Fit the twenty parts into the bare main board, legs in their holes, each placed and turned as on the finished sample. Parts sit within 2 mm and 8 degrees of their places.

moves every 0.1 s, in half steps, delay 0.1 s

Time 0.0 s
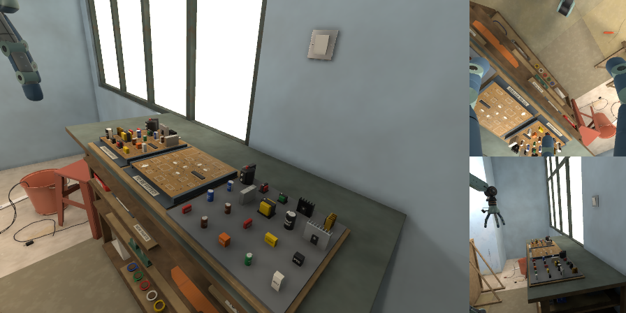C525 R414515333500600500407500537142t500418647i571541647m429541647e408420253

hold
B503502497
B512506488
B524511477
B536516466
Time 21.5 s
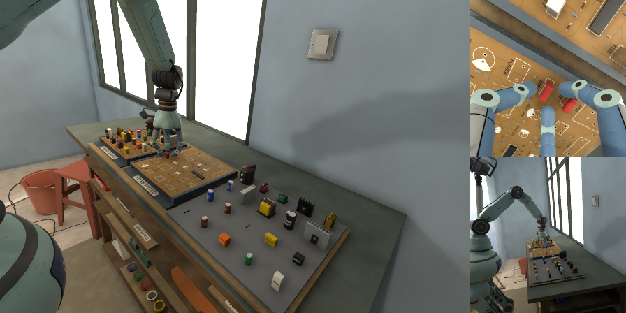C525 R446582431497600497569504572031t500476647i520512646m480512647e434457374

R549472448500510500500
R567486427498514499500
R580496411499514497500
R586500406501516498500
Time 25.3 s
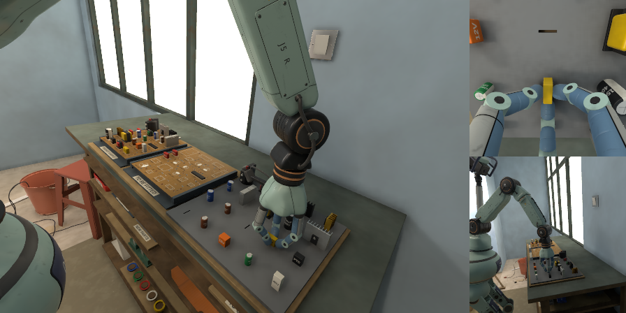C525 R528587342499600500596501529011t500487648i512507648m489507648e478454329

R499490502
R495474504i496498497m504497497
R480460513m503498498
R463454523
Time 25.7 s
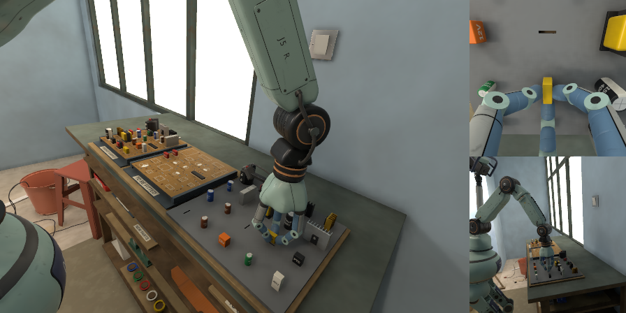C525 R528585342499600500596501529010t500486646i512507646m490506646e477452329

R442468536
R425486549
R410496556
R405500560502500501500
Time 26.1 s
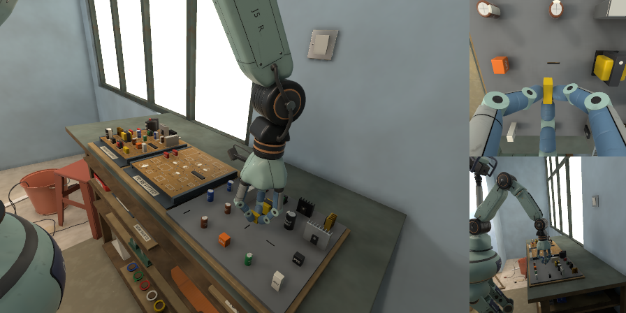C525 R516578350500600500596500529010t500486646i512507646m490506646e468445332

R403500560
R403500560
R402500562
R403500563
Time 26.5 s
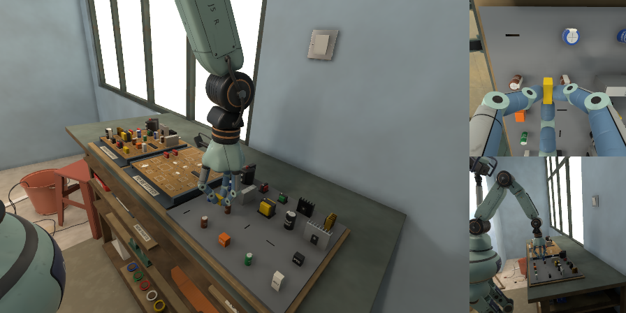C525 R495578363500600500596500529010t500486646i512507646m490506646e457440339

R404500561
R408500559
R418502551502500504500
R431506543
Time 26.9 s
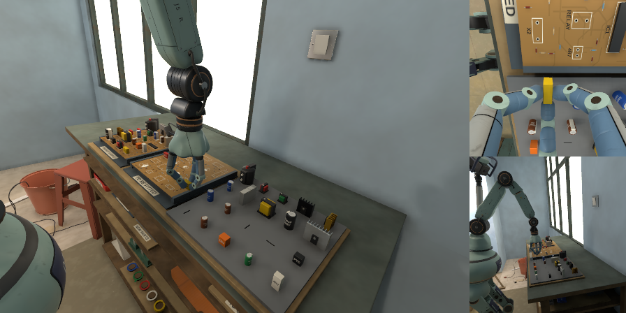C525 R473578376500600500596500529010t500486646i512507646m490506646e447438345

R453514531
R471520519
R487514508i497497499
hold
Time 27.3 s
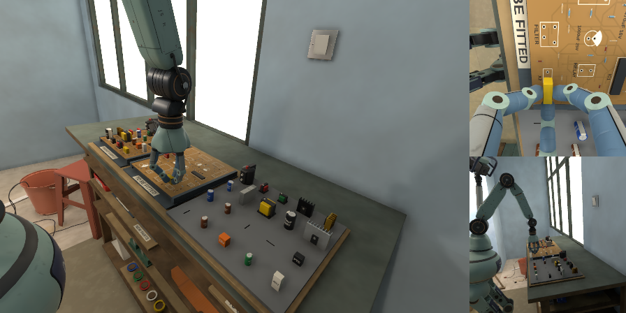C525 R462580383499600500596501529010t500486646i512507646m490506646e443439351

hold
hold
R500502500
R500504500503500499500
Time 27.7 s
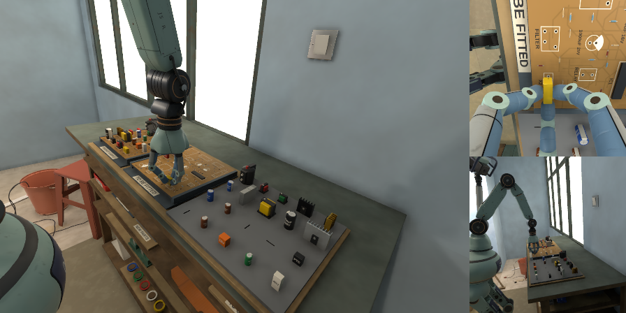C525 R461581384498600501596501529010t500486646i512507647m490506646e443439351

R501506498
R501508498501498498500
R502508501
R500508500
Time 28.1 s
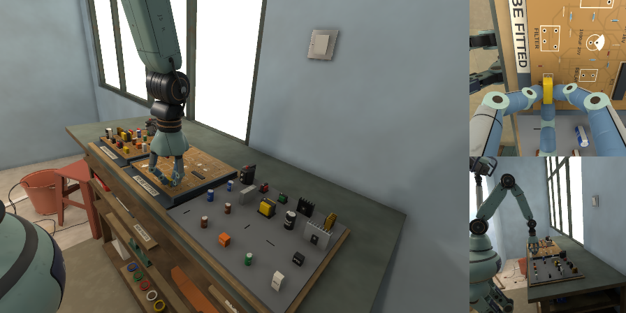C525 R462582383499600502596500529010t500486646i512507647m490506646e444440352

R500508500
R500508500
hold
R500502500
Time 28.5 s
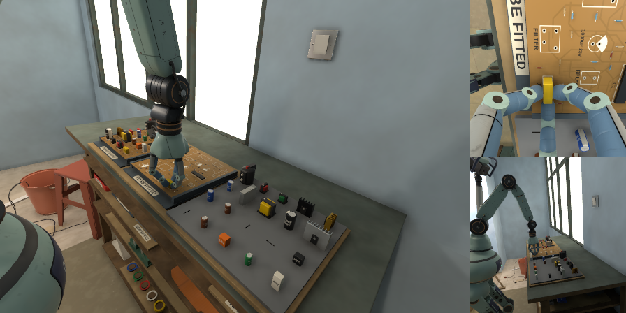C525 R462584384499600502596500529010t500486646i512507647m490506646e445441353

Ri496497498m502498500
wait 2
Rt500502499i498498499m501499499
Rt500501500i500500501m500500499
Rt500498500i502501500m498501499
Rt500496500i504502500m496502500
Rt500490500i508504499m491505500
hold
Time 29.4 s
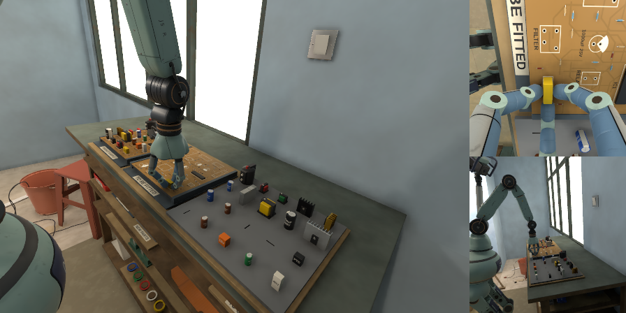C525 R462584384499600502596500529016t500484646i514508647m487507646e445441353

Rt500495500i505503500
hold
R501492498
R504480498
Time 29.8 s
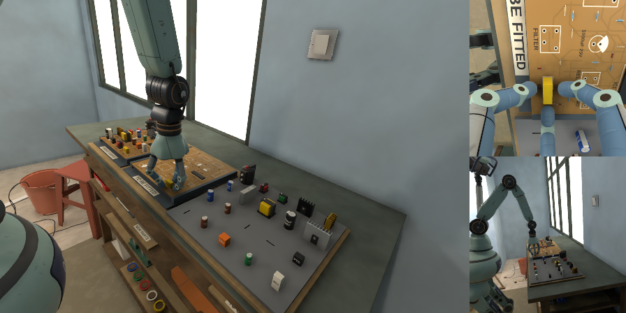C525 R462584384499600502596500529030t500477646i520511646m480511646e445441353

R514472490
R533470476
R557478461
R584490445
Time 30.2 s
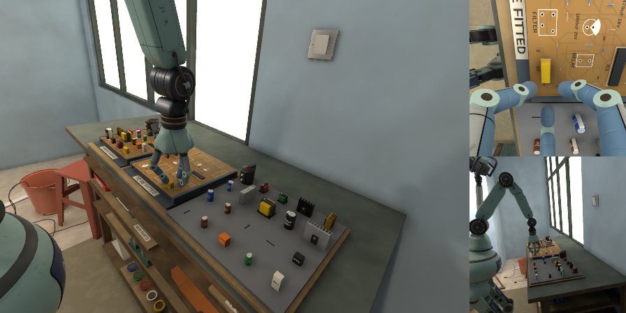C525 R467578380499600502596500529031t500477646i520512646m480512646e444438348

R601498435498502499500
R608500427
R610500424
R610500424
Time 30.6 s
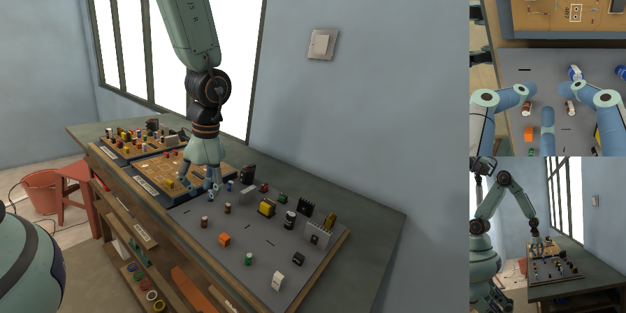C525 R489578365499600502596500529031t500477646i520512646m480512646e453438340

R610502424497500498500
R610502424
R609500426
R611500427
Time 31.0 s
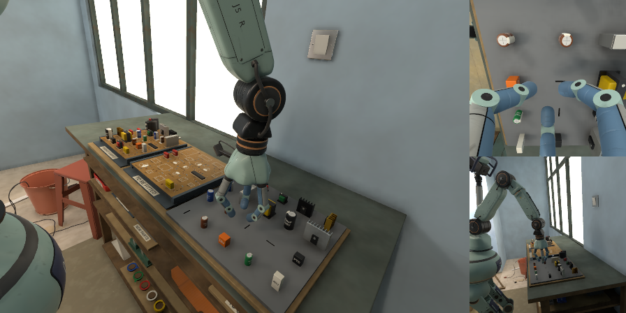C525 R513578349499600501596501529031t500477646i520512646m480512646e465443332

R604504430497502498500
R595512436
R574518450
R548524467
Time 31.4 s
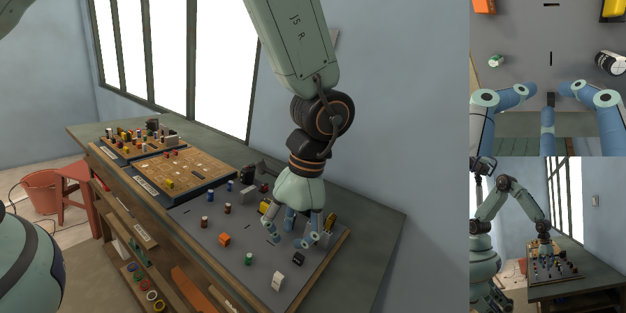C525 R534579334499600500596501528031t500477646i520512646m480512646e476450324

R527522482
hold
hold
hold
